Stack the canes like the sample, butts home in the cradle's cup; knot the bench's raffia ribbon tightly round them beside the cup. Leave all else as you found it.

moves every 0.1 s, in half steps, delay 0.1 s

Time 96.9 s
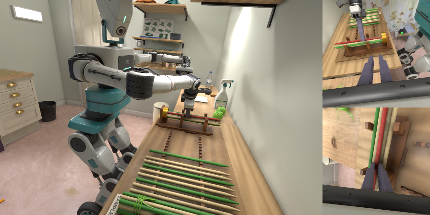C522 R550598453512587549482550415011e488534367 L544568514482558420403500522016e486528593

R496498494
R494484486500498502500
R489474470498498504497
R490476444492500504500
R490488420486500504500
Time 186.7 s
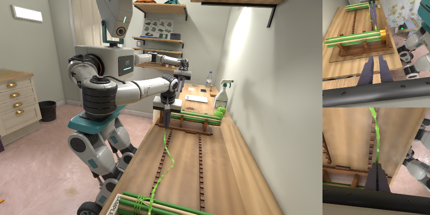C522 R518604425507594533402500521003e466539344 L539578504483564425402499522016e486529593

R512522554504500498500 L468574429512500498500e529496481
R514514558506500498500 L474576433512498498500
R514512558e533506529 L478580437510498498500
R514510556506500498500 L484576442508500498500
R512508552506500498500 L488568450506500498500
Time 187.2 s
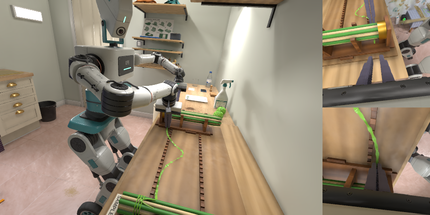C522 R521610440508593536402500521003e475543352 L531599485485572432402500522020e496530586

R509508548508500500500 L495540472
R511504544506502498500 L500512492
R505502528504500498500
hold
hold
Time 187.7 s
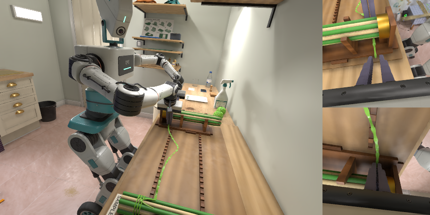C522 R524612452509591541402500521003e481545359 L530608478485574434402500522020e502531581

R500500498
hold
hold
L500500500502500500500
hold
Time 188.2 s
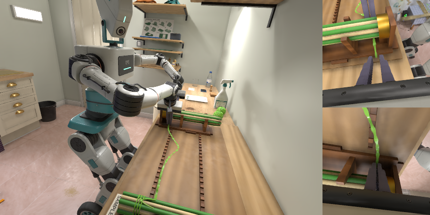C522 R524612452509591541402500521003e481546358 L530608478485574434402500521020e502531581

hold
L498512492
L497526480
L497530478
L495526480
